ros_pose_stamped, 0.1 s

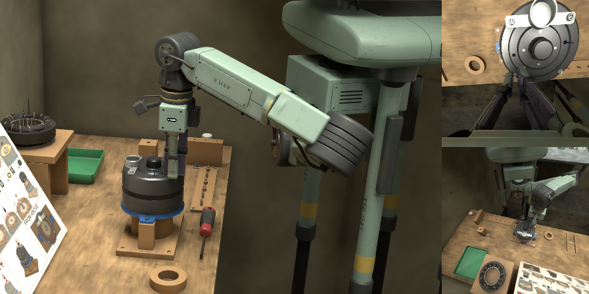R 533 52 180, 0 0 -100, -47 -88 0, 8. Base. Camera 954 1372 768, -34 -87 -36, -94 34 6
pose: {position: {x: 0.5332, y: 0.0519, z: 0.1799}, orientation: {x: 0.971, y: -0.241, z: -0.002, w: 0.002}}
gripper: {position: 0.0080}
base: {forward: 0.0000, left: 0.0000, turn_left: 0.000}

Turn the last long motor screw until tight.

pose: {position: {x: 0.5358, y: 0.0535, z: 0.1809}, orientation: {x: 0.884, y: -0.468, z: 0.000, w: 0.000}}
gripper: {position: 0.0055}
